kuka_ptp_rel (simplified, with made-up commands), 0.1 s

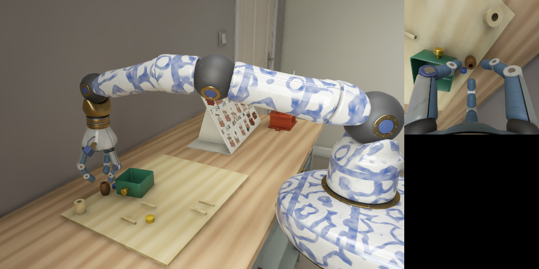R joints -28 70 -39 41 39 73 2, 697 175 74, 7 2 -100, 100 0 7, 42, tips 0 -29 146, 25 14 146, -25 14 146. Torso joints 581. Base. Camera 76 687 475, 46 -81 -35, -87 -49 -2

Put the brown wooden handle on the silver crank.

PTP_REL {A1 -0.05, A2 0.10, A3 0.08, A4 0.32, A5 0.03, A6 -0.38, A7 -0.12}
GRIP(42.2)
